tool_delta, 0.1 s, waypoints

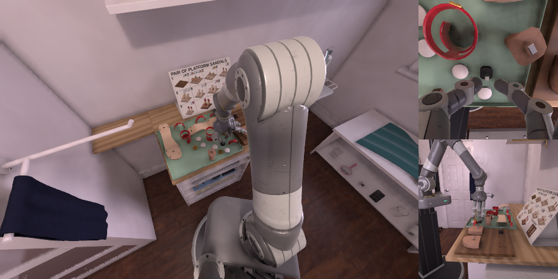R 81 686 489, 6 100 3, 89 -7 46, 18, tips 0 -22 176, 30 125 157, 0 19 178, -30 125 157. Camera 757, 0 82 57, 100 0 0

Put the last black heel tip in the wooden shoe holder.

R500499510500500499501t500499500i500501500m500500500r500501500
